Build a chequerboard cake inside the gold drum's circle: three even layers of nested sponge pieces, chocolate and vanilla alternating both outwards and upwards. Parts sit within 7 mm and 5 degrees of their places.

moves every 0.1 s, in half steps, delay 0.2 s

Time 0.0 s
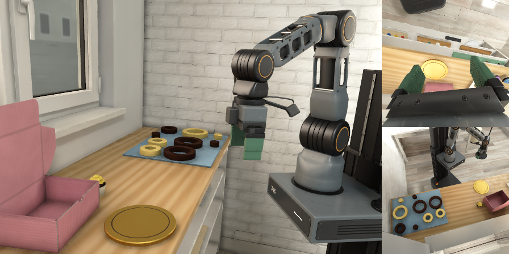C512 R535547422499600499514499401094e598471472

hold
B500500498
B500500494
B500500488
B500500481
B500500475
R498500501 B500500469
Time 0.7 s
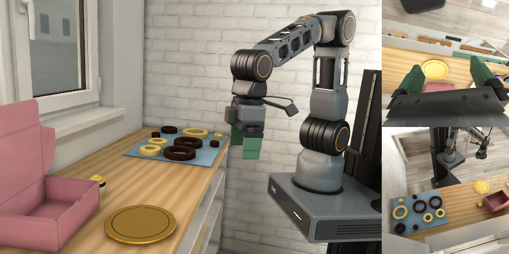C512 R533547424499600499512499401094e598471472

B500500464
B500500458
B500500453
B500500448
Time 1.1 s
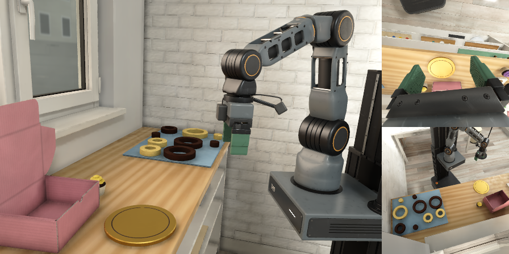C512 R528547432499600499502499400094e597471475

B500500444
B500500439
B500500434
R500500503 B500500430
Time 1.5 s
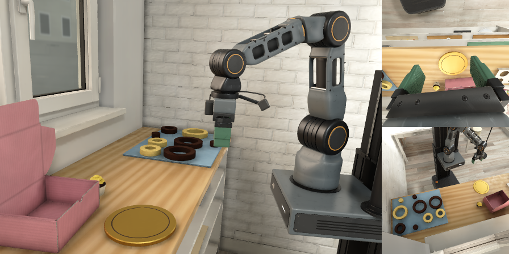C512 R522547445499600500489499401094e596471478

B500500427
B500500423
B500500420
B500500417
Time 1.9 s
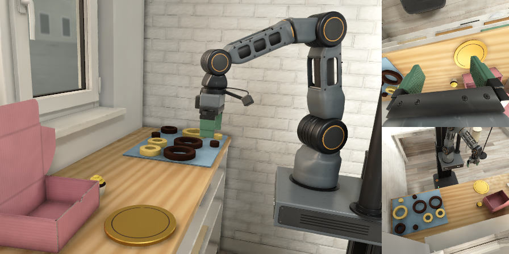C512 R517547469499600500467499406094e596471485

B500500415
B500500413
B500500412
B500500411
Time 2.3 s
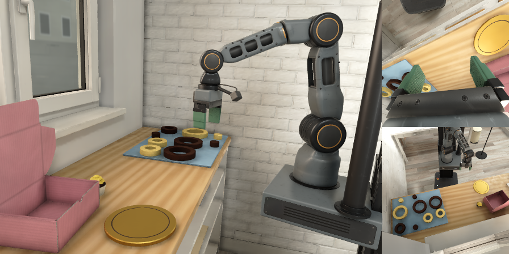C512 R517547495499600500445499417094e598471491

B500500411
B500500410
B500500411
B500500412
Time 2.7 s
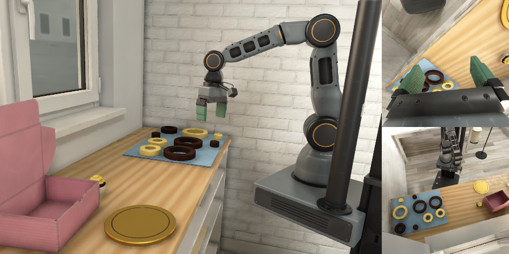C512 R523547519499600500428499431094e600471496

B500500413
B500500414
B500500416
B500500419
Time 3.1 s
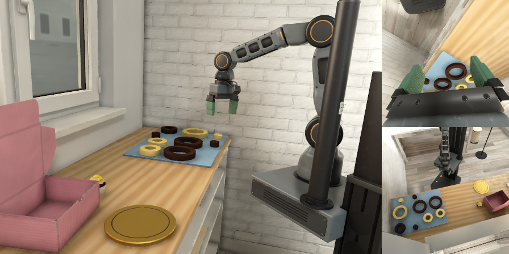C512 R538547546499600500411499455094e606471502

B500500422
B500500426
B500500429
B500500433
